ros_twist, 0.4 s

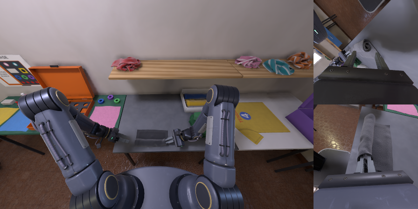R 359 -70 34, 0 77 -64, 96 17 20, 9. L 357 211 78, 0 -77 -64, 71 45 -54, 57. Base. Head 0 48. Camera 52 1 774, 67 0 -74, 0 -100 0

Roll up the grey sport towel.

right_twist: {linear: {x: 0.000, y: 0.001, z: 0.000}, angular: {x: 0.00, y: 0.00, z: 0.00}}
right_gripper: {position: 0.006}
left_twist: {linear: {x: 0.000, y: -0.010, z: 0.005}, angular: {x: -0.01, y: -1.45, z: -1.21}}
left_gripper: {position: 0.063}
cmd_vel: {linear: {x: 0.000, y: 0.000}, angular: {z: 0.000}}
head: {pan: 0.00, tilt: 0.00}
